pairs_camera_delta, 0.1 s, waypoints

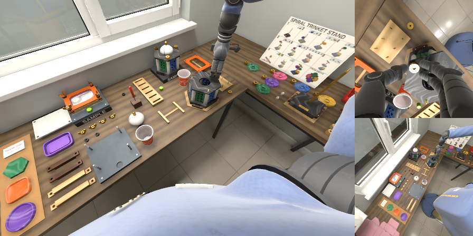R 211 -257 766, 0 57 82, -23 80 -55, 27, tips 0 -26 177, 15 24 178, -15 25 178. Base. Camera 648, 0 -56 -83

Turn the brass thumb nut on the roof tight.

position x=-2 y=+0 z=+0 rotation rx=-0.1 ry=-19.2 rz=-28.5 grip=+1 thumb thumb_x=+0 thumb_y=-1 thumb_z=+0 index index_x=+0 index_y=+0 index_z=+0 middle middle_x=+0 middle_y=+0 middle_z=+0 | base forward=+0 left=+0 turn_left=+0.0
